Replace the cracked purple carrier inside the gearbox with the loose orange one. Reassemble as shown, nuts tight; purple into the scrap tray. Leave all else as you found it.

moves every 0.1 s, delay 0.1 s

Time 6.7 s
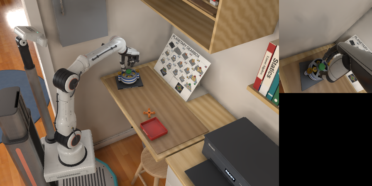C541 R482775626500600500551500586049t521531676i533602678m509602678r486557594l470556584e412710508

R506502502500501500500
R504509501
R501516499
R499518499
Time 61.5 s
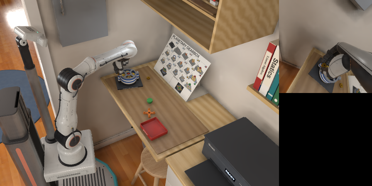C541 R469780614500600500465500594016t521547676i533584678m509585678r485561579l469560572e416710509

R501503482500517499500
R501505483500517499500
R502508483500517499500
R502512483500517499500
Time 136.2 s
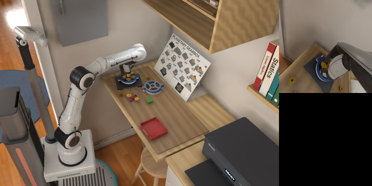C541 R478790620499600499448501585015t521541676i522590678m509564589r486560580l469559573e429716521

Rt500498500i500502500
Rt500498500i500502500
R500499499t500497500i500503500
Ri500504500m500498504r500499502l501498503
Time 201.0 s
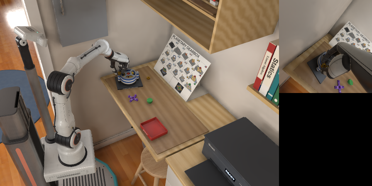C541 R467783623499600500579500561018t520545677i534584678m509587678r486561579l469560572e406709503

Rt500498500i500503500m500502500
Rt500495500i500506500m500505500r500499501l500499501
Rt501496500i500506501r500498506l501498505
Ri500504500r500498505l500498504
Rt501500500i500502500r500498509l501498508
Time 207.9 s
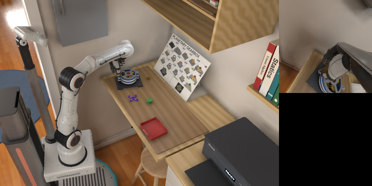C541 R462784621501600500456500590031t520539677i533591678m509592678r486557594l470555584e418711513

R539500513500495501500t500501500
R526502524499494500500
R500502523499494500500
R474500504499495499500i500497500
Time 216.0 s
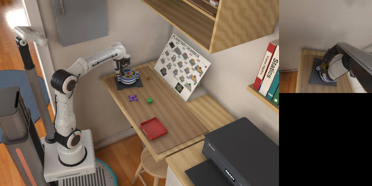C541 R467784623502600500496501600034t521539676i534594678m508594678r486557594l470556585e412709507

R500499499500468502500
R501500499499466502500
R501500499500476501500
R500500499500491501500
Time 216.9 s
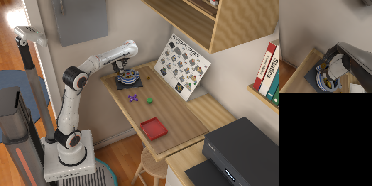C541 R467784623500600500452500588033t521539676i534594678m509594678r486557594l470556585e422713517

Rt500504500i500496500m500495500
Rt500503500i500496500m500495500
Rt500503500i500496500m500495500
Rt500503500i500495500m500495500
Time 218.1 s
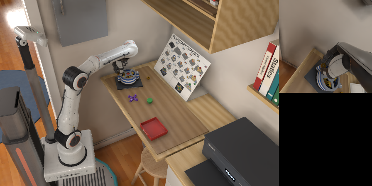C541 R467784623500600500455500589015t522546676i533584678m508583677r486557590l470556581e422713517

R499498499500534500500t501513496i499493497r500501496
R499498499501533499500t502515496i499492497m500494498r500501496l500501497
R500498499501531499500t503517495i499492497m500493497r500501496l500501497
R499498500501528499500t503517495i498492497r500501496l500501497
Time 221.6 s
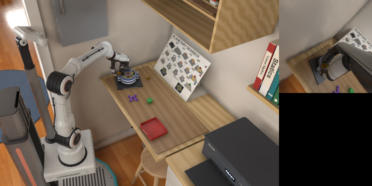C541 R467784623501600499562501578033t521539676i533594677m509594678r486557594l469557583e406708501

R501499498501474501500
R501499499501475500500
R501499499501475501500
R501499499501474501500
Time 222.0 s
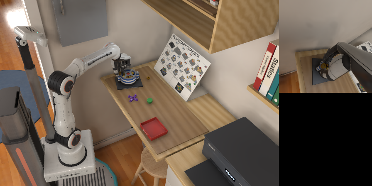C541 R467784623501600499527501596033t521539676i533594677m509594678r486557594l470556584e408709502

R500499499501473501500
R500499499501472501500
R500499499500469501500
R500500499499466501500
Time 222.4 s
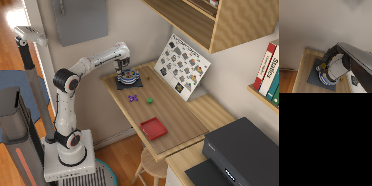C541 R467784622502600500478500598033t521539676i533594677m509594678r486557594l470556584e415710510

R500500500500470502500
R501500499500484502500
hold
hold
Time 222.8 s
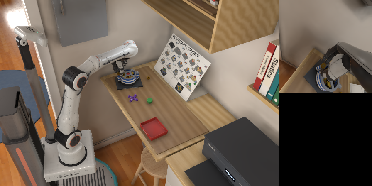C541 R468784623501600500452500588033t521539676i533594677m509594678r486557594l470556584e422713516

hold
Rt500504500i500497500m500496500
Rm500495500
Rt500504500
Rt500504500i500497500m500495500
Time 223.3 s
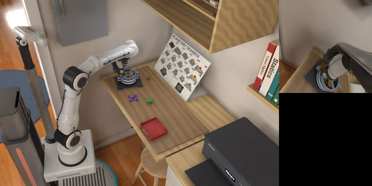C541 R467784623500600500452500588028t521542676i533591678m509591678r486557594l470556584e422713517

Rm500495500
Rt500503500i500497500m500495500
Rt500499500i500497500m500495500
Ri500497501m499500500
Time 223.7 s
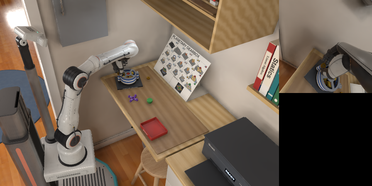C541 R467784623500600500452500588020t522545677i533588678m509585678r486557594l470556584e422713517

Ri500497501
Ri500496500
Ri500494500
Rt500501500i500498500m500499500
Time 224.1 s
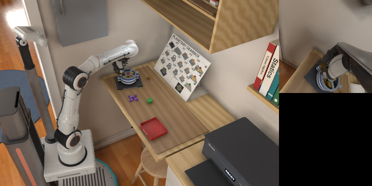C541 R467784623500600500452500588020t521544676i534585679m508585678r486557594l470556584e422713517

Rt500507499i499496499m500497499r500500498l500500499
Rt501509498i499496498m500496498r500500496l501500496
R500499499500506500500r500500496l501501496
R500499499500520500500t501510497i499493497m500495498r500500496l501501496
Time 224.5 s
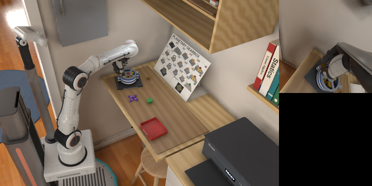C541 R467784623500600500452500588017t521546676i534583679m508584678r486557592l470556583e422713517

R499498499500532500500t501511497i499492497m500494498r500500496l501501497
R499498499501533499500t502513497i498491498r500500496l501501497
R499498499501531499500t503514496i498491497m500493498r500501496l500501497
R499498499501529499500t504516495i498491497r500501496l500501497
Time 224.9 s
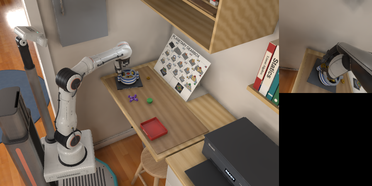C541 R467784622499600499490501600014t520547676i534582678m509583677r486557587l470557578e414710509

R500498500501527498500t505517495i498490496m500492497r500501496l500501497
R500498500501526498500r500501496l500501497
R499498500501525499500
R499498499500525499500t506517495r499502498l500501498
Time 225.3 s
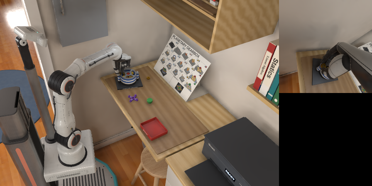C541 R467784622499600500533500594013t519547676i534581678m509582677r486558582l469559574e408709502

R499498499500525499500
R499498500500526499500
R499498500500527499500t507517495r500502499
R499498500499529499500
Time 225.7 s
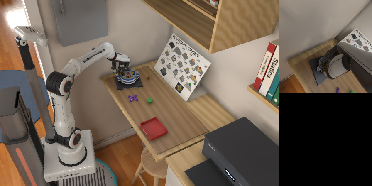C541 R467784622499600500566500575013t519547676i534581678m509583678r486560580l469560572e406708501

R499499500499533500500
R500499500500530500500
R500498499500517499500t509517495m499491496
R500498499499505499500
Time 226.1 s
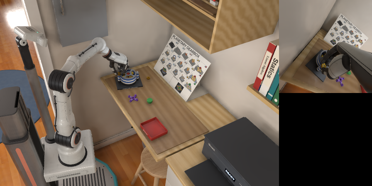C541 R467784623499600501593500537013t518547676i534581678m509583678r486561580l469560572e407709507

hold
R500499499501500500500
Rt510517495i497492497
R500499499500500500500
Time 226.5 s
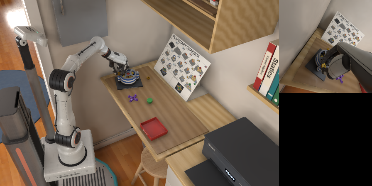C541 R467784623500600501594499534013t518547676i534581678m509583678r486561580l469560572e407709507

hold
hold
Rt505509498i499496499m500495498
Rt499500500i500499500m500499500
Rt500499500i500501500m500501500
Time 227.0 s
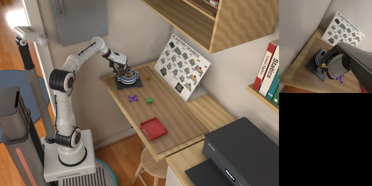C541 R467784623500600501594500534014t519547676i534582678m509583678r486561580l469560572e407709507

Rt500498500i500501500m500502500
Rt501498500i500502500
Rt501498500i500503500m500503500
Rt502494500i500510499m500507499r500497504l501498505
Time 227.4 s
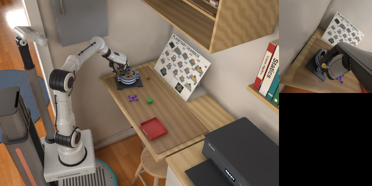C541 R467784623500600501594499534019t518544676i534584678m509586678r486561580l469560572e407709507

Rt502495500i499511499r500495505l500498504
Rt502498500i500507500m500505500r500499507l501497508
Ri500501501r500499505l500499505
Rl500500505
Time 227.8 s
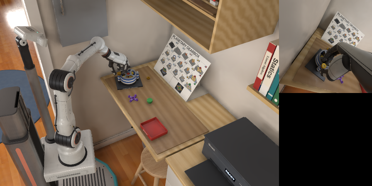C541 R467784623500600501594499534032t521540676i534594678m509593678r486558586l469556578e407709507

Rr500500503l500500502
R500495499500499500500r500500503l501500502
R500487499500498500500r500500503l501500502
R500485498500496500500r500500503l501500502
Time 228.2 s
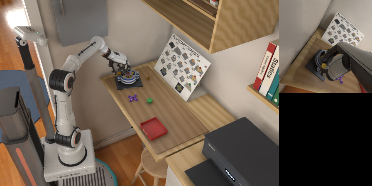C541 R467783623500600501594499535031t521540676i534593678m509593678r486557590l469556582e407709507

R500490499500491500500r500500503l500499502
R500496499500488500500
R500497499500488500500
R500497499501489500500l501500500
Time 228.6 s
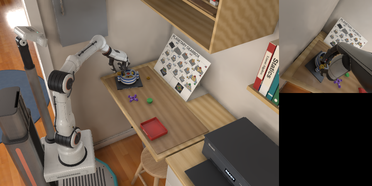C541 R467779622500600501588500548031t521540676i534593678m509593678r486557593l469556584e407709505

R500497499501489500500
R500497498500488500500
R500497498500488500500
R500497499500488500500
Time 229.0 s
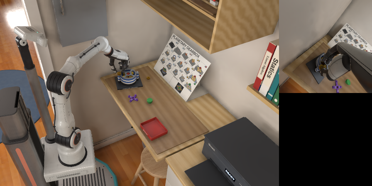C541 R467778622500600500578500563031t521540676i534593678m509593678r486557594l470556584e406708502

R501497499501488500500
R500497499501489500500
R500497498500489500500
R500496499500488500500
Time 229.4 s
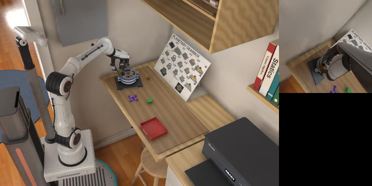C541 R467777622500600500565500576031t521540676i534593678m509593678r486557594l470556584e406708500

R500496499500488500500
R502497499501489500500
R504498500501488500500
R516500503500491501500
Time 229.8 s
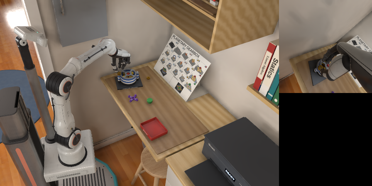C541 R468776623501600500550499587031t521540676i534593678m509593678r486557594l470556584e406708500

R535502507
R549504510
R552504511500503500500
R552504511501504499500
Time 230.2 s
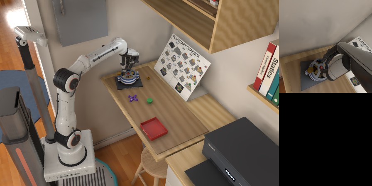C541 R484777626499600499545501589031t521540676i534593678m509593678r486557594l470556584e413710509

R552505511501504499500
R550512511501503499500
R545522510501503499500
R538532508501503499500
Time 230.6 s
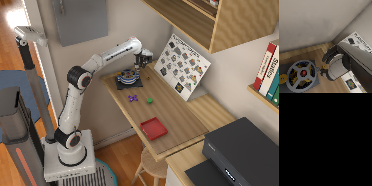C541 R506782632499600499549501587031t521540676i534593678m509593678r486557594l470556584e426715521

R530537506501503499500
R520534504
R511526502
R504515500
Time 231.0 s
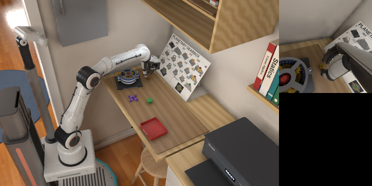C541 R518797635499600499551501586031t521541676i534593678m509593678r486557594l470556584e435722529

hold
hold
hold
hold
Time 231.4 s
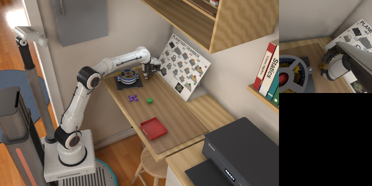C541 R519800635499600500552500586031t521540676i534593678m509593678r486557594l470556584e436722529

R499499500
R499500501
R498501502
R498502501500500499500
R499503500
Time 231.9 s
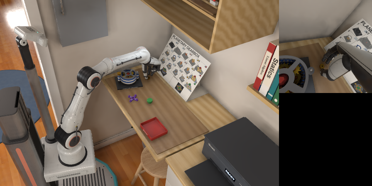C541 R518800635500600500552500586031t521540676i534593678m509593678r486557594l470556584e436722529

R499504499
R499504499
R499504499
R500504499
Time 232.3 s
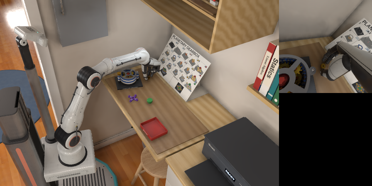C541 R518803636500600500552500586031t521540676i534593678m509593678r486557594l470556584e436722530

R500504499
R499504499
hold
R499499499t501499501
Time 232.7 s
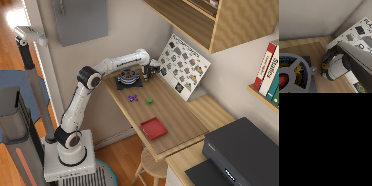C541 R518804636501600500552500586031t521540676i534593678m509593678r486557594l470556584e436723530

hold
hold
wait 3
Rt501505500i500494500m500495500
hold
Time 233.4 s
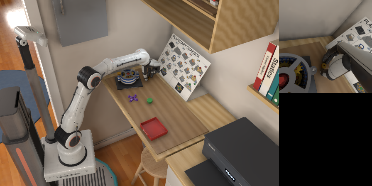C541 R518804636500600500552500586030t521541677i534593678m509593678r486557594l470556584e436723530

Ri500494500m500495500
Rt500506500i500494500m500495500
Rt500506500i500494500m500495500
Rt500507500i500494500m500495500
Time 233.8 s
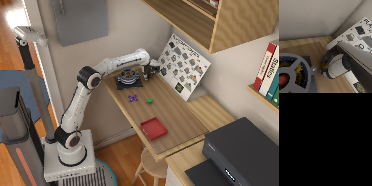C541 R518804636500600499552500586020t521543677i534584679m509586678r486557594l470556584e436723530

Rt501509499i500493500m500495500
Rt501507498i499498499m500499499
Rt501512496i499496498m500497498r500500498l500500498
Rt502516495i498495497m500495497r500500496l500500496
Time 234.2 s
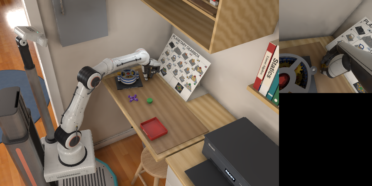C541 R518804636500600499552500586016t521545678i534581679m509584678r486557594l470556584e436723530

Rt502517495i498493497r500500496l501500496
Rm500494498r500500496l501501496
Rr500500496l501501496
Rm500494497r500500496
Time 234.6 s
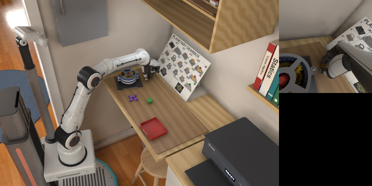C541 R518804636500600499552500586015t521546677i534581678m509584678r486557588l470556579e436723530

Rr499501496l500501497
R499494499r499501496l500501497
R497484498500499500500
R492474497501494500500t502515496r500501497l500501497
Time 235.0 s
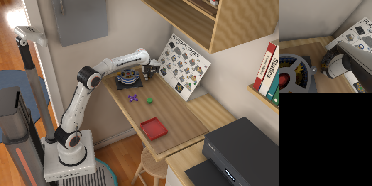C541 R518802635500600499551501586014t521547677i534582678m509584678r486558583l470558575e436722529

R486468494501488500500
R481467493500484500500r500502498l500501498
R479467492500482500500
R478470492500482501500
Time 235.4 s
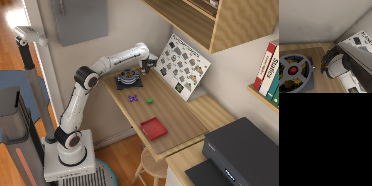C541 R511790634501600500534500594014t521547677i534582678m509584678r486559581l469559573e434720526

R479472492500482501500r499502499
R479478492500482501500
R480485492500484501500
R484494494499487501500
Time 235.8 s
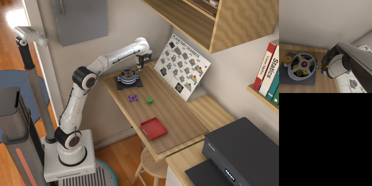C541 R502779631501600501508499600014t521547677i534582678m509584678r485561580l469559572e432718523

R489503496499491501500
R494507497500495502500
hold
hold
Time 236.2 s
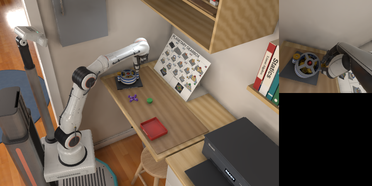C541 R498781629500600500496500600014t521547677i534582678m509584678r485561580l469559572e432718523

hold
hold
R499500500500499500500
R499501500
R499502499
